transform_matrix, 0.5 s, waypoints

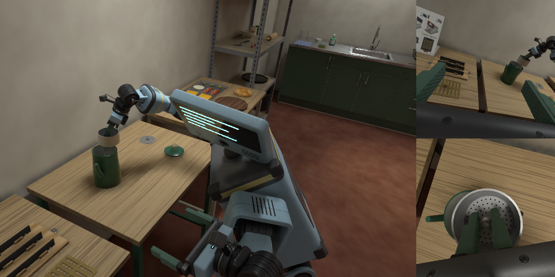R 677 -228 1036, 46 5 -88, 10 -99 0, 16. L 305 424 1184, 84 -53 -12, -51 -84 16, 110. Base. Camera 265 888 1699, -2 -87 -50, -100 -3 9
right matrix: 0.880 0.103 0.463 0.677 0.092 -0.995 0.047 -0.228 0.466 0.001 -0.885 1.036; gripper: 0.016
left matrix: 0.183 -0.511 0.840 0.305 0.075 -0.845 -0.530 0.424 0.980 0.160 -0.116 1.184; gripper: 0.110
base: 0.000 0.000 0.000

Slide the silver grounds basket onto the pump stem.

right matrix: 0.880 0.103 0.463 0.687 0.092 -0.995 0.046 -0.191 0.465 0.002 -0.885 1.012; gripper: 0.000
left matrix: 0.182 -0.511 0.840 0.304 0.075 -0.844 -0.530 0.424 0.980 0.160 -0.116 1.185
